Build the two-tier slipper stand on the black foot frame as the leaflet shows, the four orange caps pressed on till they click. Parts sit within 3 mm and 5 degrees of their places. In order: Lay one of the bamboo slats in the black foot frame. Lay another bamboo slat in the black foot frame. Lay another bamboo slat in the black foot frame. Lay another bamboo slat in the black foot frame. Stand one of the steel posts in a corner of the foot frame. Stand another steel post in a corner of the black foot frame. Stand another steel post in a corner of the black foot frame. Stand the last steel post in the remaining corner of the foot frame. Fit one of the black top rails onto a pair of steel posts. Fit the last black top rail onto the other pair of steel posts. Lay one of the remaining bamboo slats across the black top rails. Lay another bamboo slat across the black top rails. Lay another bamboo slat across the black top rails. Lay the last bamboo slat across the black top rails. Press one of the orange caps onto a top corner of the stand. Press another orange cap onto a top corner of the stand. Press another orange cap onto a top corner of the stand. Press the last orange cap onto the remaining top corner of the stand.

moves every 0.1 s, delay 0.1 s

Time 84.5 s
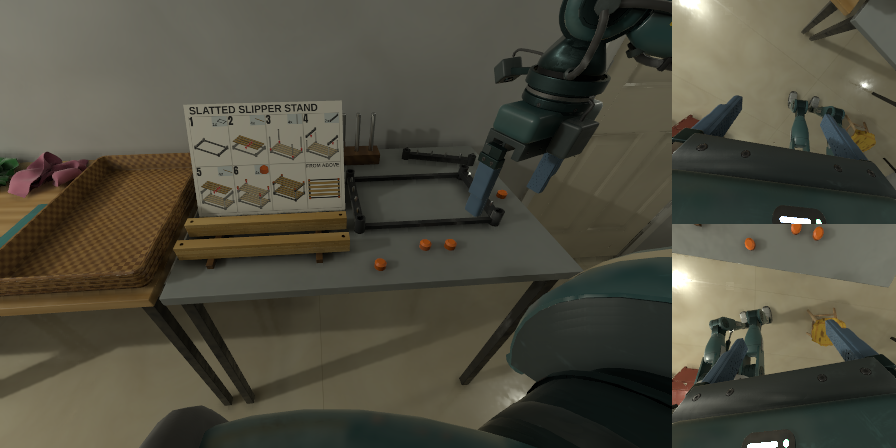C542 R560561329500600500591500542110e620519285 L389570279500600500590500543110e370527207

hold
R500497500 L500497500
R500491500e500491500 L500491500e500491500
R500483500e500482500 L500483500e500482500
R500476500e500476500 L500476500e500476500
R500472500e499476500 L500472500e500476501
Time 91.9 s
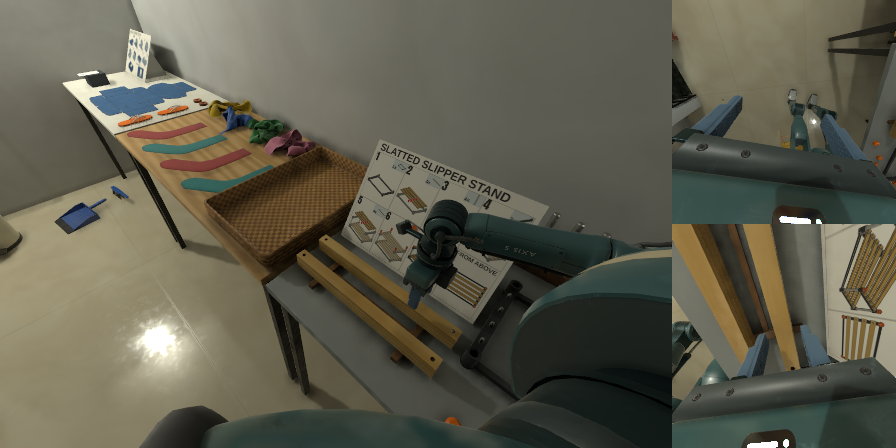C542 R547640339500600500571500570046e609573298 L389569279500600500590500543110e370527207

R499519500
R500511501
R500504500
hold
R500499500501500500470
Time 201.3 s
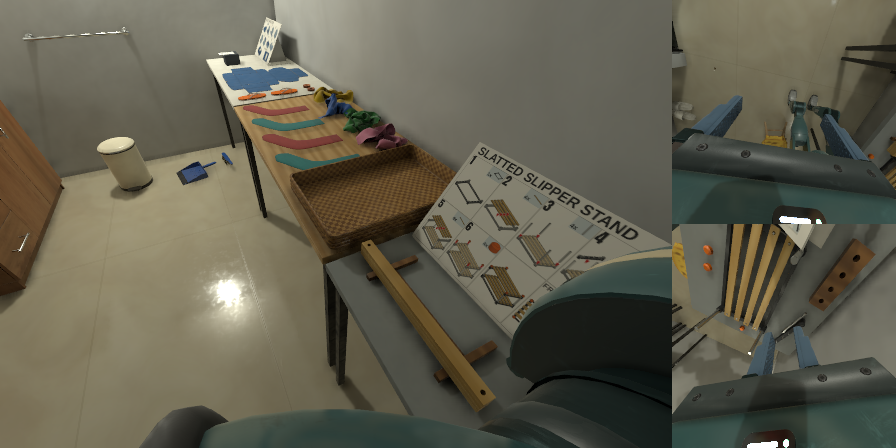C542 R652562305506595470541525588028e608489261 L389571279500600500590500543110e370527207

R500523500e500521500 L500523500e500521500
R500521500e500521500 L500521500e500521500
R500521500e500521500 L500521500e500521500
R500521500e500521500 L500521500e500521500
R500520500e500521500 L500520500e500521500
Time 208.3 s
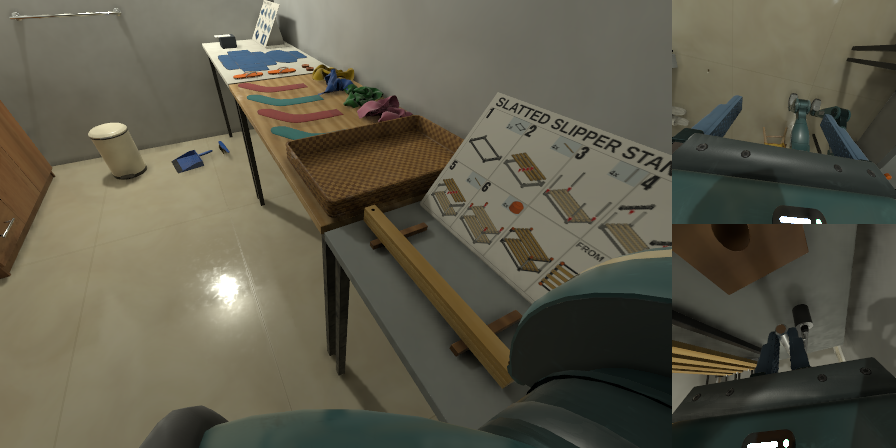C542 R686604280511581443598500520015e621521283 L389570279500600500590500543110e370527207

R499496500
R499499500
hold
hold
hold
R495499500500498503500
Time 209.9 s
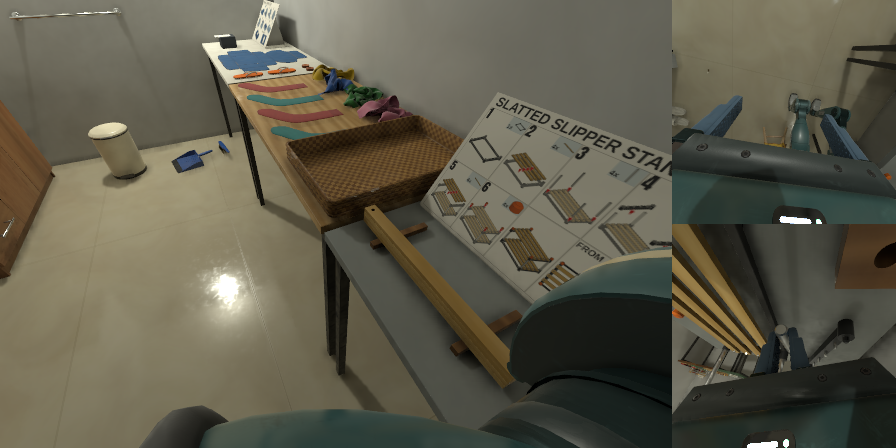C542 R664597282491584446580538546015e619509275 L389570279500600500590500543110e370527207

R488497501501496507500
R494499501
R498499500
R499500500500500500500
hold
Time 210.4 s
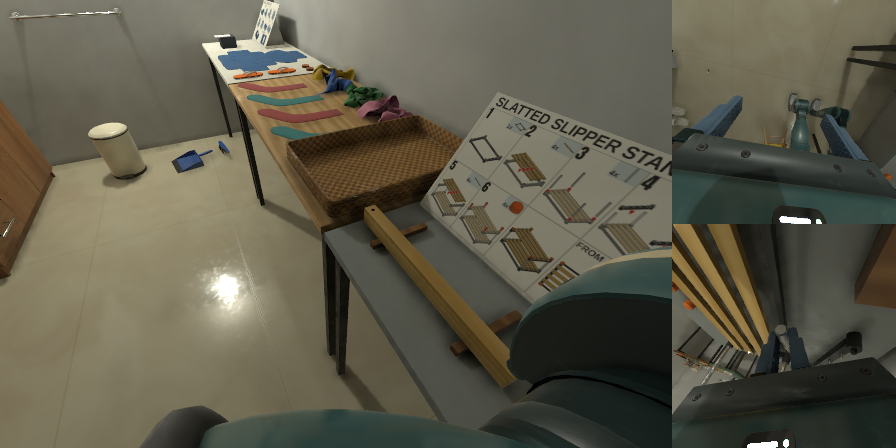C542 R661597282488584447577541549015e618508274 L389570279500600500590500543110e370527207

R500499500
R500496500 L500496500
R500490500e501492498 L500490500e500490500
R500483500e501484498 L500483500e500482500
R501477500e500478499 L500477500e500477500
R500474500e499476499 L500474500e500478501
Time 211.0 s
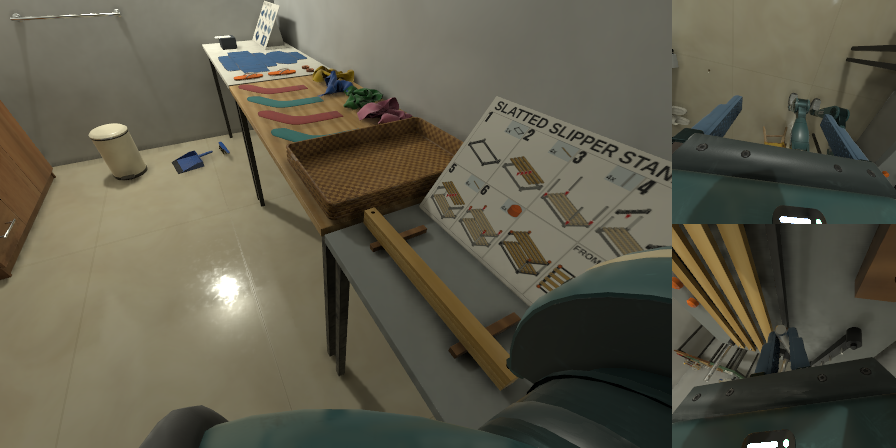C542 R661596282488584447577541549015e618507273 L389569279500600500590500543110e370526207

R500475500e499476499 L500475500e500478500
R500476499e500477500 L500477500e500478500
R500479500e500479500 L500479500e500478500
R500478500e500479500 L500479500e500478500
R500479500e500479501 L500479500e500479500
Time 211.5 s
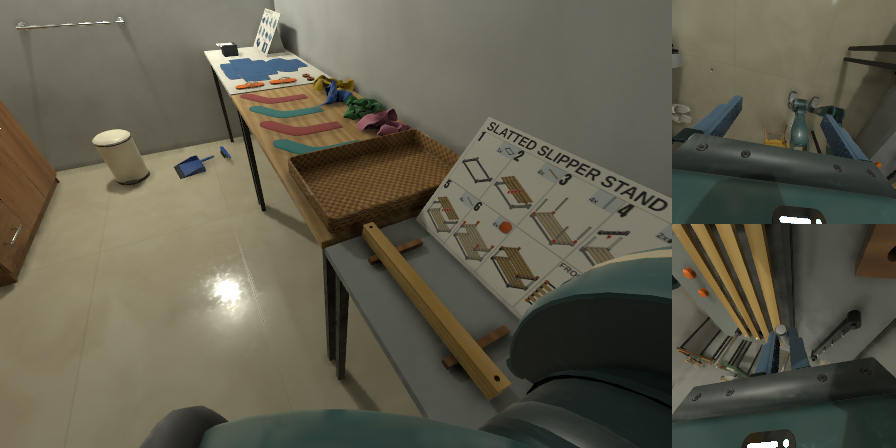C542 R661595282488584447577541549015e618507273 L389568279500600500590500543110e370526207

R500479500e500479501 L500479500e500479500
R500479500e500479500 L500479500e500479500
R500480500e500479500 L500480500e500479499
R500479500e500478500 L500479500e500479500
R500480500e500479501 L500480500e500479499
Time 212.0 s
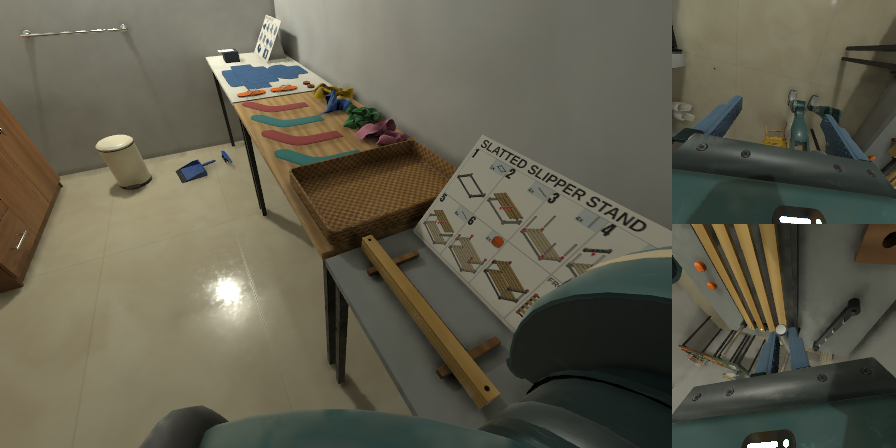C542 R661595282488584447577541549015e618506273 L389568279500600500590500543110e370525207

R500484500e501482501 L500484500e500480499
R500491500e501488501 L500491500e500487499
hold
hold
R500499500
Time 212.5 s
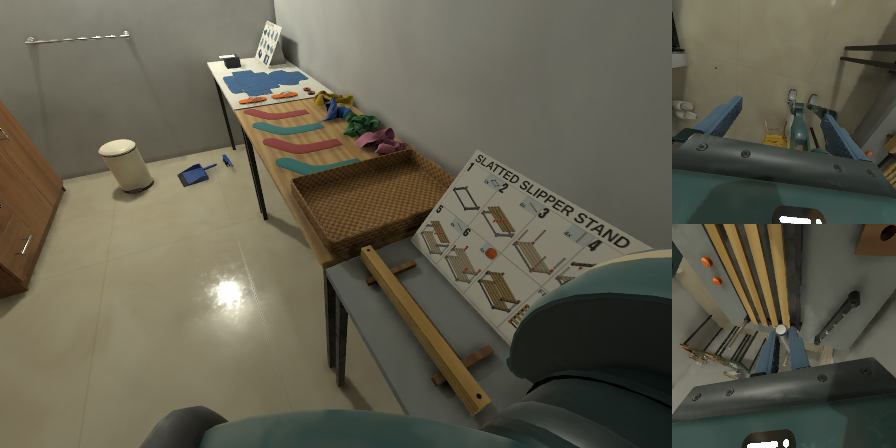C542 R661597282488584447577541549015e619508274 L389570279500600500590500543110e370527207

hold
hold
R495499500500497503500
R489499500501495507500
R482498500503493511500
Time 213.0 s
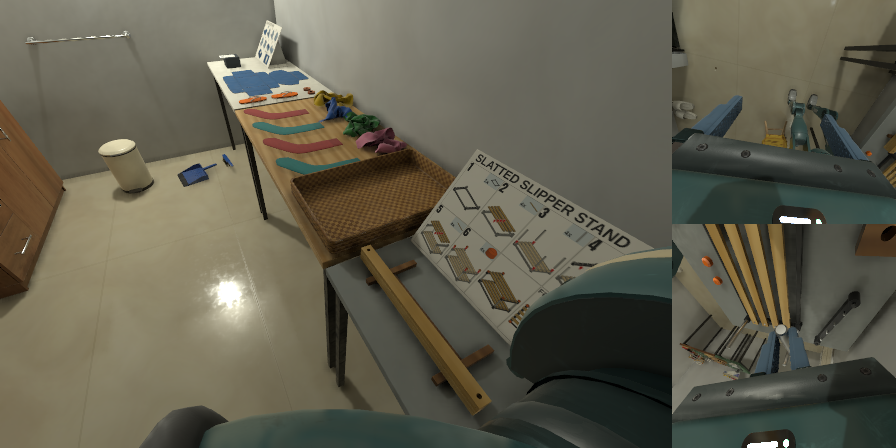C542 R660597282487584447574543551015e618507273 L389569279500600500590500543110e370527207

R477497499504492514500
R473496497504490516500
R472496497505490516500
R471497497505490516500
R470498498505491516500
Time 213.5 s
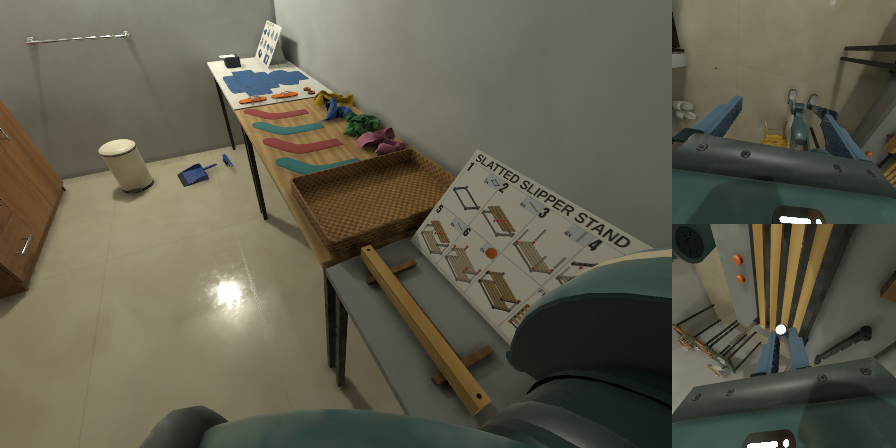C542 R646595281473583451549556567015e618504266 L389569279500600500590500543110e370527207

R468498499506490516500
R468499500506490516500e501499484
R468499501507490515500
R468500502507490515500
R468500503508490515500
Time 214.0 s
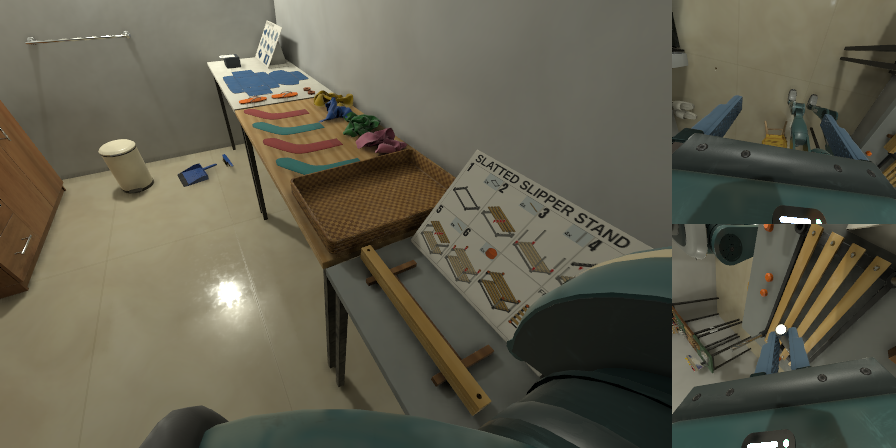C542 R631595281461579454523557579015e618504259 L389570279500600500590500543110e370527207

R468500504508490514500
R469500504508490514500
R470500505508490514500
R471499505509491515500
R471499505510491515500e504509489
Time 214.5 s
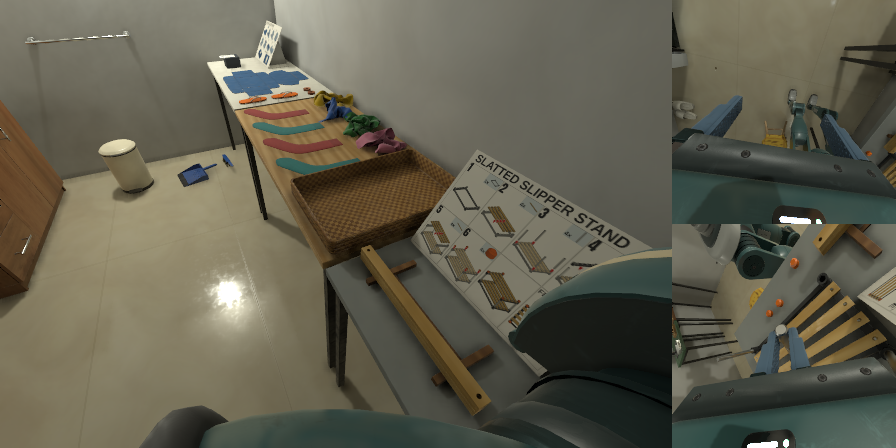C542 R615595284449574457494547588015e619505255 L389570279500600500590500543110e370527207

R472498504510491514500e504510489
R472498505510492514500e504510491
R472498505510492514500e504510493
R473498505510492514500
R474498504511492514500
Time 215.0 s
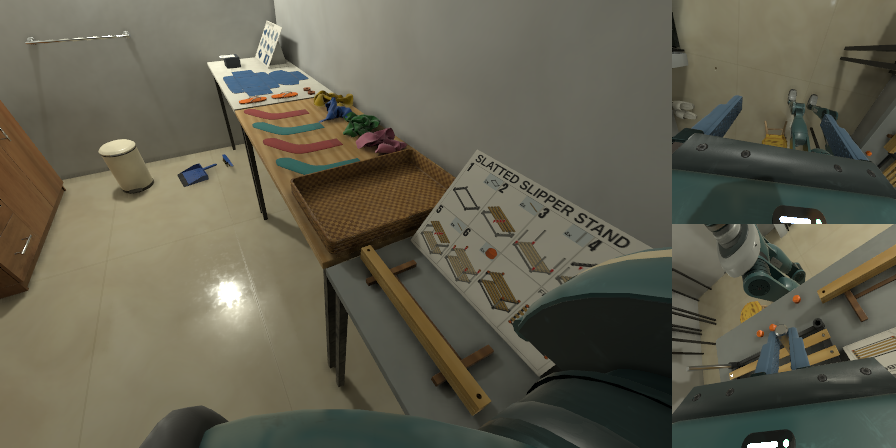C542 R600594286437567461470525592015e621511250 L389570279500600500590500543110e370527207

R475499504511493514500
R478499504510494513500
R483501503508496510500
R490505502505498506500
R495509501502499503500
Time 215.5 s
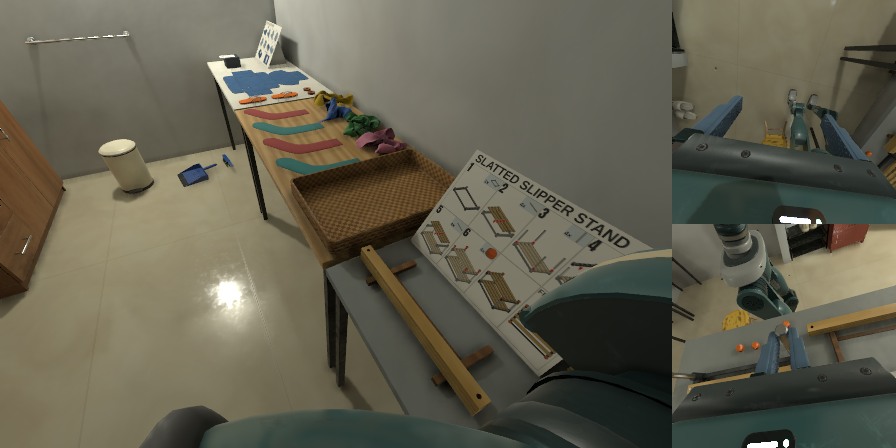C542 R589595288428559464457502590015e623515249 L389570279500600500590500543110e370527207

R499510500
R500508500
R500504500
hold
R500500500
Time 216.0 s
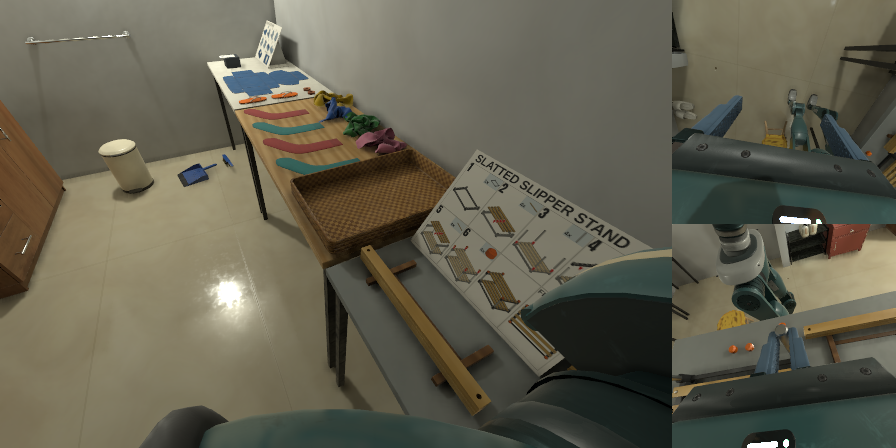C542 R589598288427558465457500590015e624517251 L389570279500600500590500543110e370527207

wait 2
R496506500501500498500
R493513499503500496500e500502499
R493515499e501504500
R496514500502500498500e502505502
R498513500e502505505
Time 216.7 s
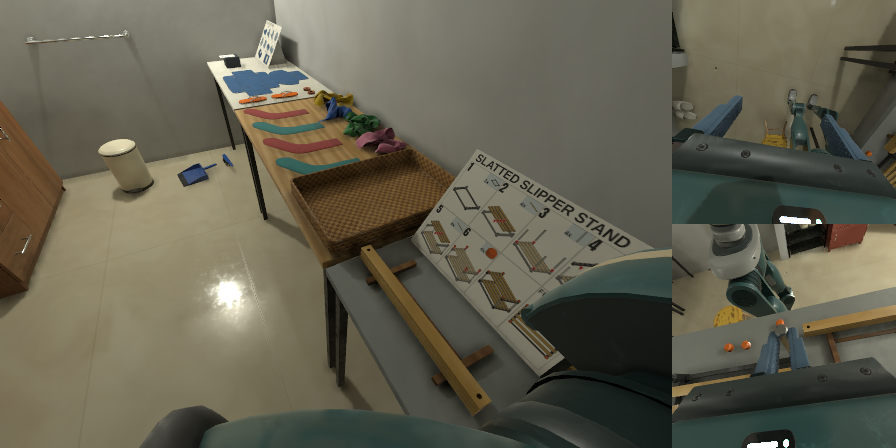C542 R587603288429562466457500590015e624518251 L389569279500600500590500543110e370526207

R500512500500500499500e502505506
R500511500
R500511500
R500512500
R500511500
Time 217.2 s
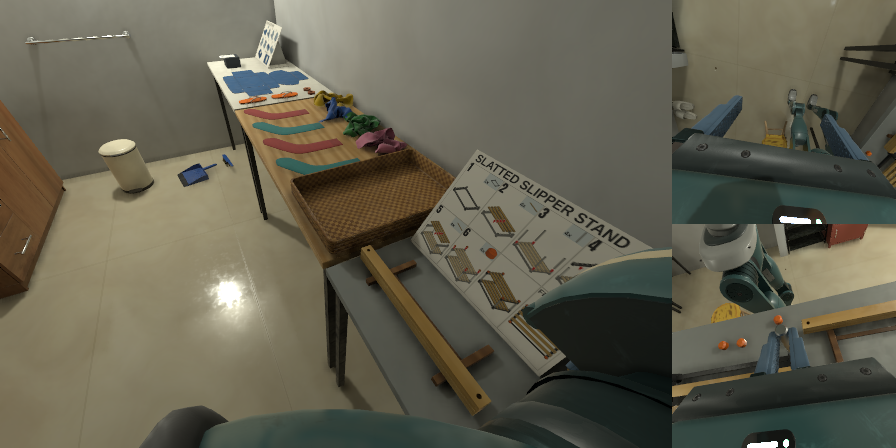C542 R586609288430563466457500590015e625521254 L389570279500600500590500543110e370527207

hold
R501501500
L500500500
hold
hold
R500501500500500499521
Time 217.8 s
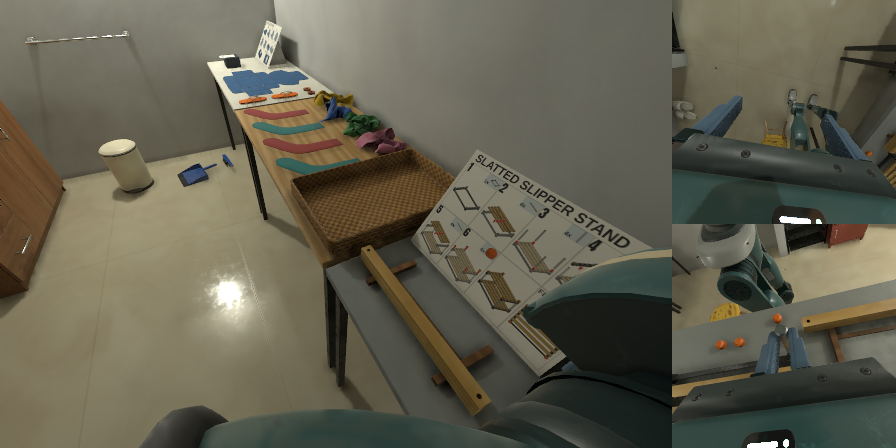C542 R586611288430562466457500590015e625521255 L389570279500600500590500543110e370527207

hold
hold
hold
hold
hold
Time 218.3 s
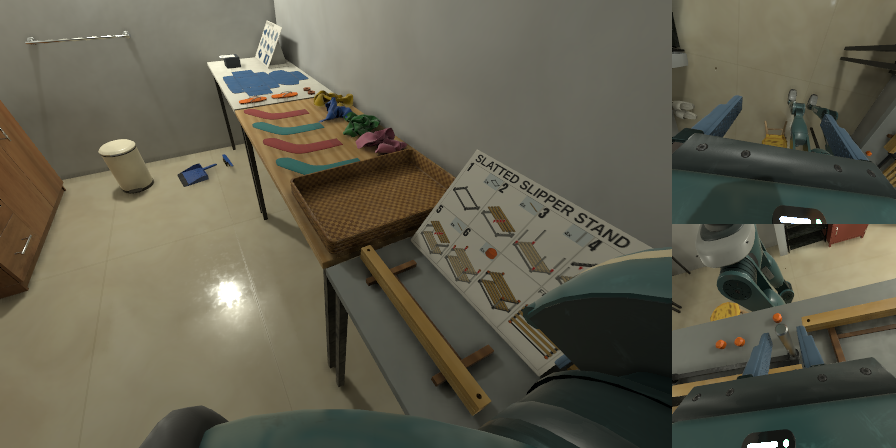C542 R586611288430563466457500590036e625521255 L389570279500600500590500543110e370527207

R501494500
R500485500
R500475500500500500540
R500469500500500500540e495489482
R500469500500500500540
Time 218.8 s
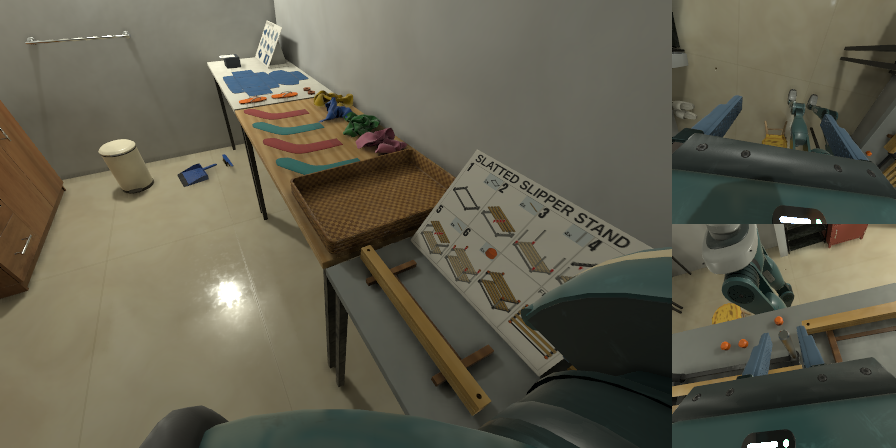C542 R586601288430563466457500590050e624517250 L389570279500600500590500543110e370527207

R500473500500500500533
R500482500
R500492500
hold
R500500500
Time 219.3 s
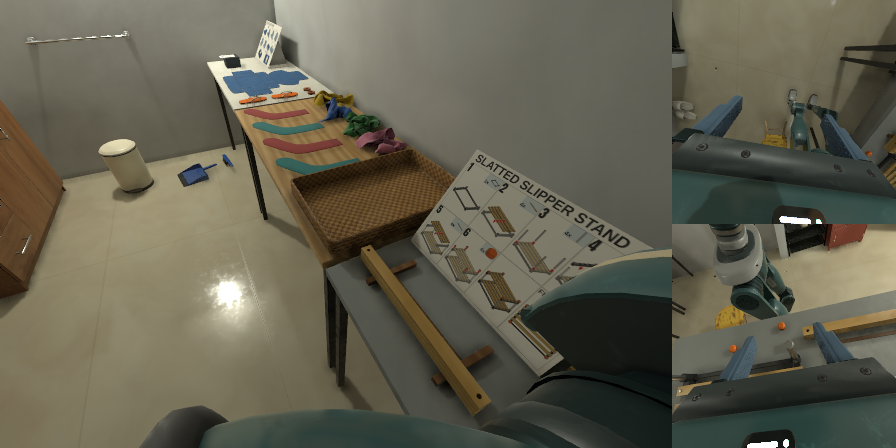C542 R586594288430563466457500590078e622514246 L389570279500600500590500543110e370527207

hold
hold
hold
B502500500
B510500500
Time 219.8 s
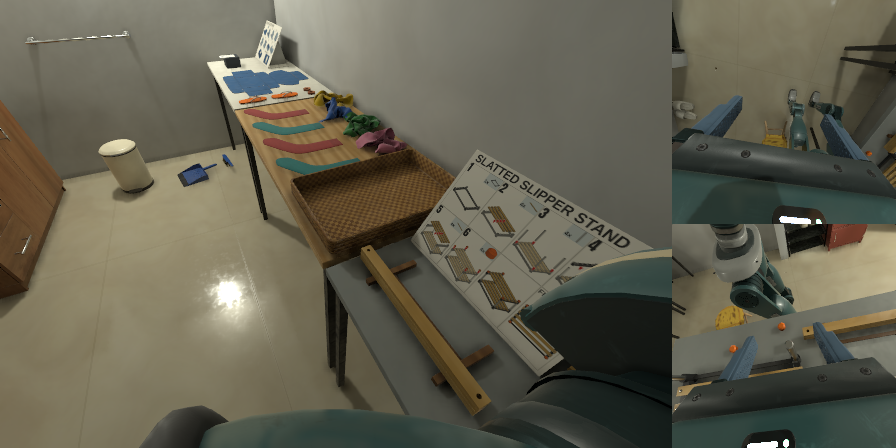C542 R586594288430563466457500590078e622514246 L389570279500600500590500543110e370527207

B522500500
B536500500
B548500500
B558500500
B564500500
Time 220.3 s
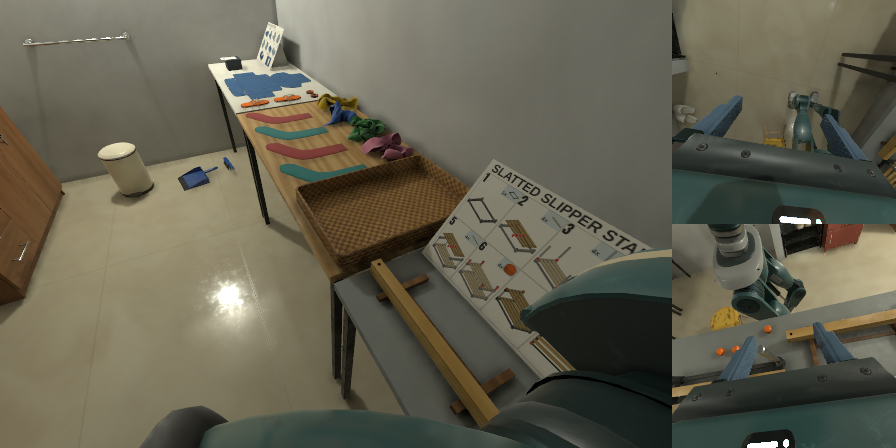C542 R586594288430563466457500590078e623514243 L389570279500600500590500543110e371527204

B565500500
B564500500
B559500500
B552500500
B541500500
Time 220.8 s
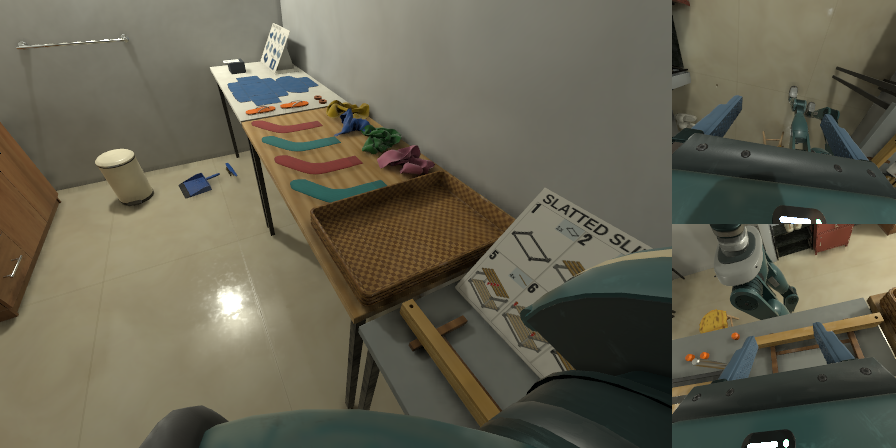C543 R586594288430563466457500590078e622514246 L389570279500600500590500543110e370527206

B528500500
B514500500
hold
hold
hold
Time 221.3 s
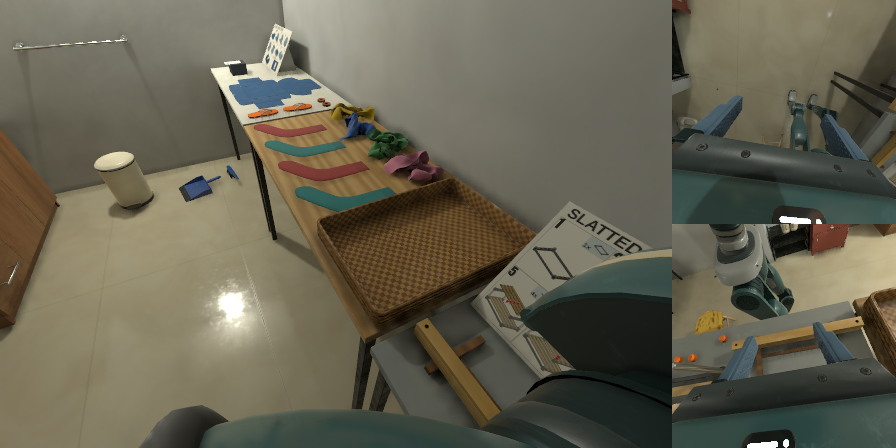C542 R586594288430563466457500590078e622514247 L389570279500600500590500543110e370527207

hold
hold
hold
hold
R508494506501501497500
R518488513501501493500
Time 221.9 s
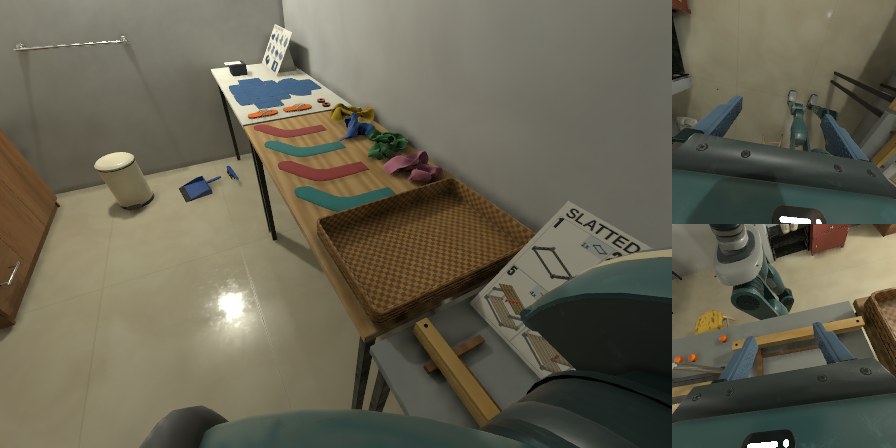C542 R587593289431564467457500590078e622513246 L389570279500600500590500543110e370527207

R529483521503501489500
R535480527506500487500
R539479531508500485500e498494503
R540479532508499484500e499495505
R540481532508499484500
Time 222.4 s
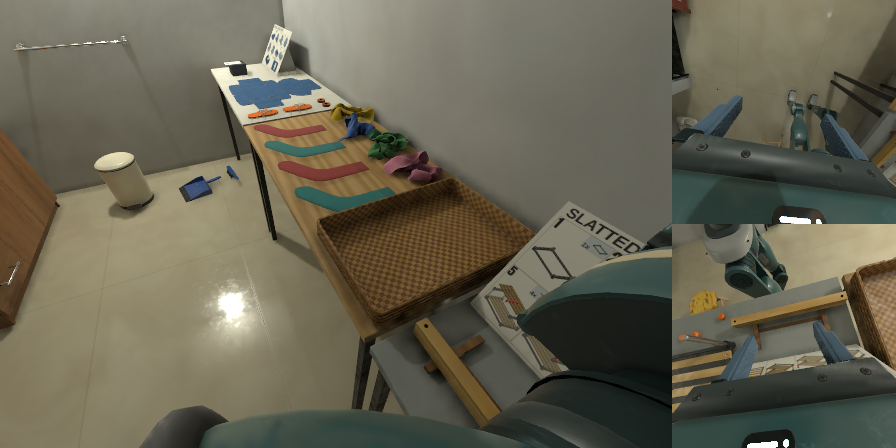C542 R605583302448582475458501591078e620510248 L389570279500600500590500543110e370527207

R539484532509499484500
R538488533509499483500
R540492533509499483500
R542500534509499483500
R545508533508499484500e504508520
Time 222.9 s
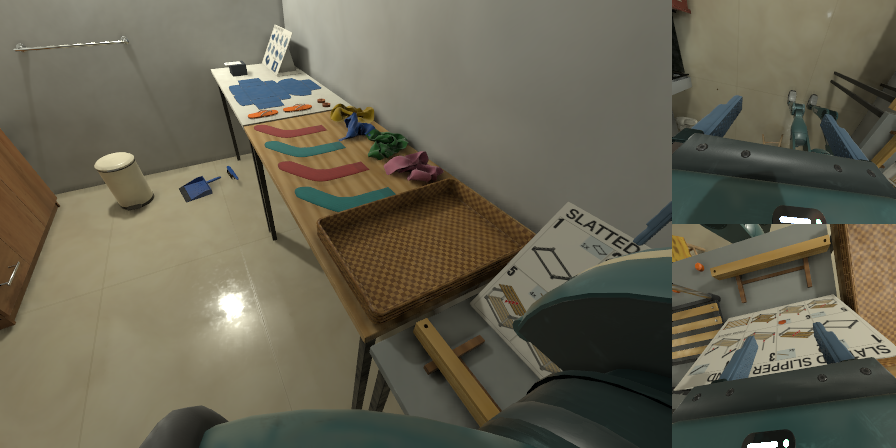C542 R624577318472595487457500590078e620507255 L389570279500600500590500543110e370527207

R545518531507498486500
R543527529507497488500
R538536524506497490500
R533543520504497492500
R527548515503497494500
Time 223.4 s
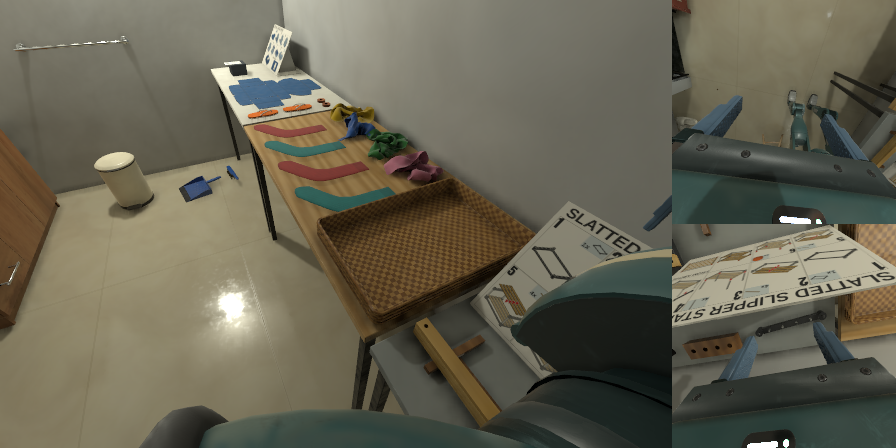C542 R647592333495600497453500588078e623516267 L389570279500600500590500543110e370527207

R522551512502497496500
R517553509502497497500
R513554506
R508552503501499499500
R504547502
